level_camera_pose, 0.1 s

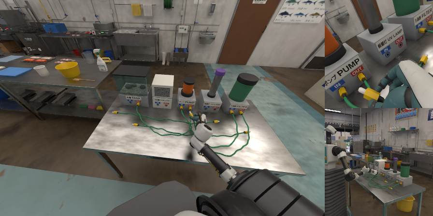R 221 572 514, -43 55 71, 86 2 50, 6, tips 17 32 124, 16 61 125, 7 45 62, -10 43 56, -22 42 51. Base. Head -24 42. Camera 659, 1 69 72, 100 -1 0
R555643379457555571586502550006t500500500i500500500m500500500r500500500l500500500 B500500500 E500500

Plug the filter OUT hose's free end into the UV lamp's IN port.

R565644382471557577594502534000t499519494i503484494
